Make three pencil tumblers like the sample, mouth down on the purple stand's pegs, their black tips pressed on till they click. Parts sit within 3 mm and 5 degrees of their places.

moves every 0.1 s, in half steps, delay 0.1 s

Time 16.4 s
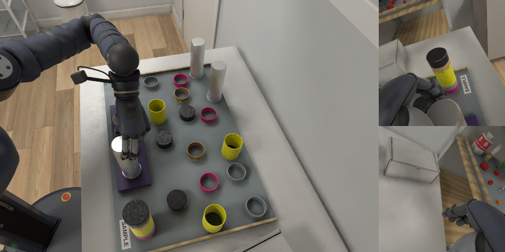C555 R460630233500600500598500479096t515488623i521606624m504606625r487607622l472604602e396606171 L458647333473595486453500588047t516485624i524422625m506422625r489458556l478459551e424624428

L500504500
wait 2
L500502500t500493499i499504499m500504499
Lt499500500i500500501m500501500
Lt500501500i500498500m500498500
L500498500t500502500i500497500m500497500
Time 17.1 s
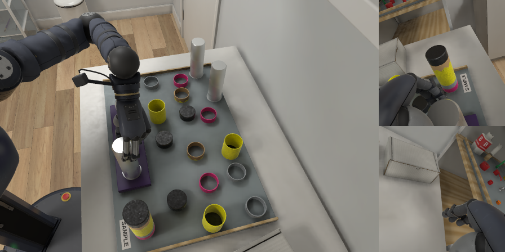C555 R460630233500600500598500479096t515488623i521606624m504606625r487607622l472604602e396606171 L458648333473595486453500588049t516486624i524422626m506422625r489458556l478459551e423625428

L500486500t500503500i500496500m500496500
L503470499t500507500i500493500m500492500r500501502l500500502
L514448497499500502500t500507500i500493500m500492500r500501504l500501504
L531438496498500503500l500501503
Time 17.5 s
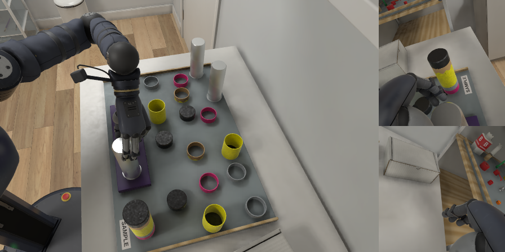C555 R460630233500600500598500479096t515488623i521606624m504606625r487607622l472604602e396606171 L458643333473595486453500588061t516492624i524415626m506415625r490458558l478459552e424624428

L559460492498500503500r500501506l501503504
L585492489497500505500i500499500l501502503
L593524490496500507500r500501505l501501504
L593546490496500507500r500500502l501500502e538524458
